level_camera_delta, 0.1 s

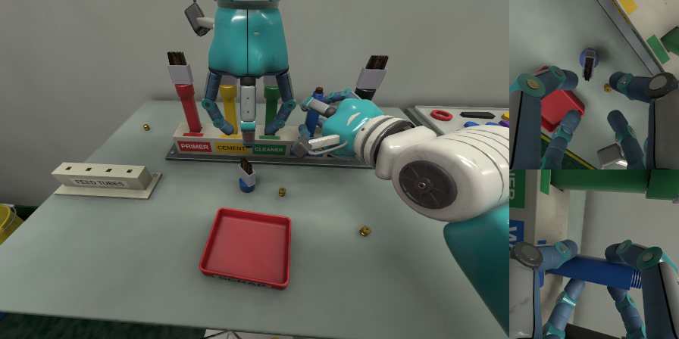R 109 174 304, -30 27 92, 60 -69 40, 42, tips 0 -28 124, 22 0 124, 0 27 124, -22 0 123. L -7 143 220, -1 100 1, 0 -1 100, 41, tips 0 27 123, 28 0 123, 0 -27 123, -27 0 123. Base. Head 12 46. Camera 269, 0 72 69, 100 0 0

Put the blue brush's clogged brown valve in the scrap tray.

R500500500500500500499t500500500i499500500m500500500r506500500 L508461507499518500500t500500500i500500500m500500500r500500500 B500500500
